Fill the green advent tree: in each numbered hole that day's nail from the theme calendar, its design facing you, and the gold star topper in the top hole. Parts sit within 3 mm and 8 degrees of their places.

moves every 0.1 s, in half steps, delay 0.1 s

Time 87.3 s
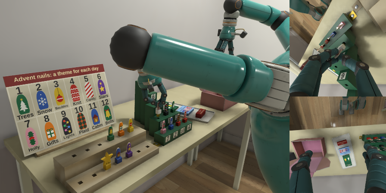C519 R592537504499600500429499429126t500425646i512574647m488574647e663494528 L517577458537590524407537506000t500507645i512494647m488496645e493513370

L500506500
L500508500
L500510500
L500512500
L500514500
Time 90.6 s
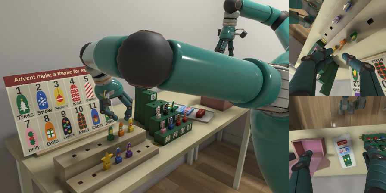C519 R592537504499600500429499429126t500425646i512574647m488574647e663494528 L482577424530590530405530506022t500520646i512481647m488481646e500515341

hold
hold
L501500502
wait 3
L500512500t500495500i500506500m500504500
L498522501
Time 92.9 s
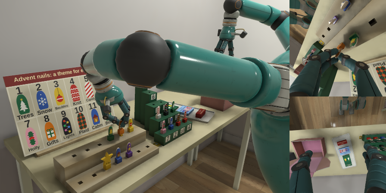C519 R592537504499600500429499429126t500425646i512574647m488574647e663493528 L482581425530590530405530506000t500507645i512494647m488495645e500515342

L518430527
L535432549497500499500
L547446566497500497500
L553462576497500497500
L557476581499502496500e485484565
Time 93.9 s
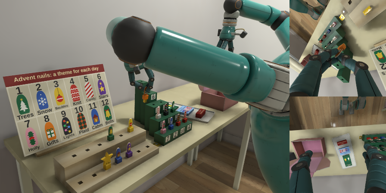C519 R592537504500600500429500429126t500425646i512574647m488574647e663493528 L506560460534590526406534505000t500507645i512494647m488495645e494509372

L558512583
L555516580499502498500
L543524559e508504563
L526530535499500498500e505506538
L510520516
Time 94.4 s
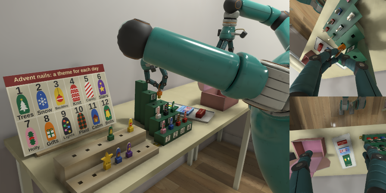C519 R593537505500600500429500429126t500425646i512574647m488574647e663494528 L520564478536590524407536506000t500507645i512494647m488495645e495510389

L501506504
hold
hold
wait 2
L500502500497498497500
L500504500495496493500
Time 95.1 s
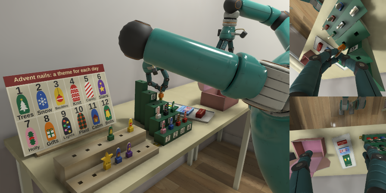C519 R592537504499600500429499429126t500425646i512574647m488574647e663494528 L521567480537590524407537505000t500507645i512494647m488495645e496511391

L500506500496496495500
L500506500
L500508500
L500508500
L500512500
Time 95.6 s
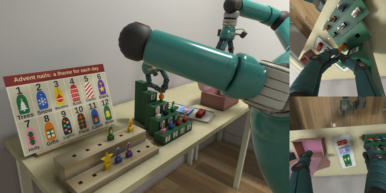C519 R593537504499600500429499429126t500425646i512574647m488574647e663494528 L521568480539589523408540502000t500507645i512494647m488495645e495512392

L500514500
L500514500
L500514500
hold
hold
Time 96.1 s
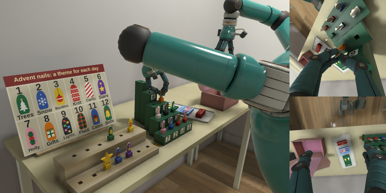C519 R592537504499600500429499429126t500425646i512574647m488574647e663494528 L521572480539589523408539502000t500507645i512494647m488495645e495514392

hold
Lt500498499i500504498
Lt500499500i500501500
L500498500t500502500i500499500m500498500
Lt500503500i500497500m500497500
Lt500504499i500496499m500495500
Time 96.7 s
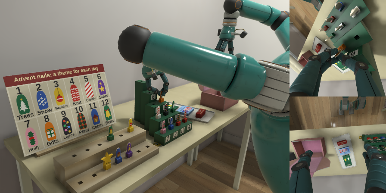C519 R592537504499600500429499429126t500425646i512574647m488574647e663494528 L521572480539589523408539502000t500508646i512493648m488495645e495514392

L500496500t500508500i500490499m500491501
L500488500t500511500i500488499m500489501
L499480498i500491500
L495466493m500494501
L490454484501500502500t500502500i500499500
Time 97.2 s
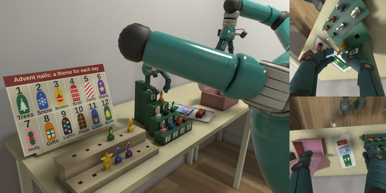C519 R592537504499600500429499429126t500425646i512574647m488574647e663494528 L521569480539589523408539502020t500519645i512481647m488484646e495513392

L473462461503500503500m500498500
L460482436503500503500
L451498422503500503500
L447510419504502505500
L448518421504502505500e500504419
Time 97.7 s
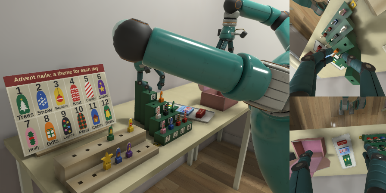C519 R592537504499600500429499429126t500425646i512574647m488574647e663494528 L511562465536590525407536503022t500520645i512481647m488481646e494510377

L450520420504500505500e506502421
L451524422504500505500e509506424
L451530422504500505500e512508428
L451534424
L453536430501500504500
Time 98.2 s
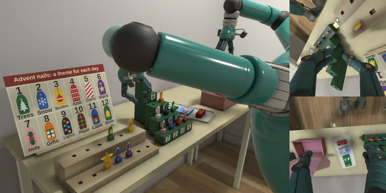C519 R592537504499600500429499429126t500425646i512574647m488574647e663494528 L497569443532590529405532505022t500520645i512481647m488481646e496512355

L465538445501502504500
L476532464
L488518483501500502500
L496506495
hold
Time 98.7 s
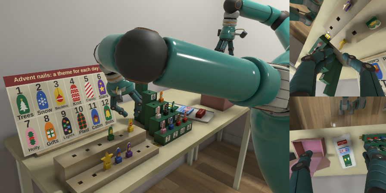C519 R592537504499600500429499429126t500425646i512574647m488574647e663493528 L490577432530590530405529506022t500520645i512481647m488481646e499514345

hold
L501512502t500496500i500504500m500504500
L501522502t500495500i500505500
L498528501i500505500m500504500
L498526501t500495500i500505500m500505500
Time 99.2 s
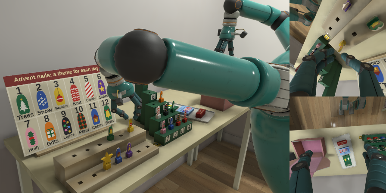C519 R592537504499600500429499429126t500425646i512574647m488574647e663493528 L490580433530591530405529506015t500517645i512484647m488484646e499515345

L500522500t500495500i500505500
L500514500t500495500i500505500m500504500
L500506500t500495500i500505500m500505500
L500502500t500495500i500505500m500505500
Lt500495500i500505500m500505500
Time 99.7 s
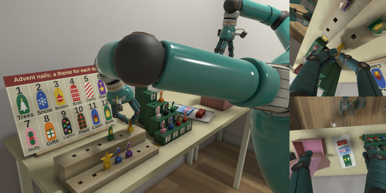C519 R592537504499600500429499429126t500425646i512574647m488574647e663493528 L490584433530591530405529506003t500510645i512491647m488490647e498516346

Lt500496500i500504500m500505500
Lt500499499i500502499m500501500
Lt500496498i500505498m500502499
L500498500t500496497i500505497
L500490500t500494498i500506498m500503499
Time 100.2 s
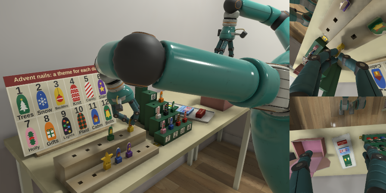C519 R592537504499600500429499429126t500425646i512574647m488574647e663493528 L490584433530591530405529506000t500507645i512493647m488495646e498516346

L500476500m500502499
L503460503i500506498
L506448511
L519450534499500498500i500507497m500502499
L534456560497500497500
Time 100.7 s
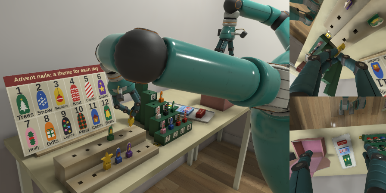C519 R592537504499600500429499429126t500425646i512574647m488574647e663493528 L491575434530591530405529506000t500506645i512493647m488496645e499514346

L542464576496502495500e484486567
L546468581496502495500
L547472583496500495500
L548476585496500495500
L546486581497502497500
